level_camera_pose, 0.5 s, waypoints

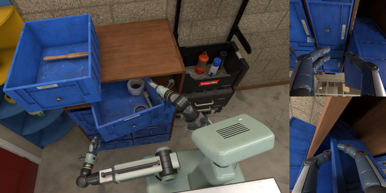R 5 844 640, -59 33 74, 58 81 10, 14, tips 0 -11 144, 12 6 145, -12 35 146. L -345 1100 402, 17 0 99, 0 -100 0, 38, tips 0 28 146, 12 -27 146, -12 -27 146. Camera 2017, -3 84 55, 100 4 0
R501711410441533574558581510014t500500500i500500500m500500500 L414775351517500599500400500038t500500500i500500500m500500500

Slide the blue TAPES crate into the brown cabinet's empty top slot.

R501711410441533573557582509088t500459500i500540501m500528500 L411758351517500599500400500038
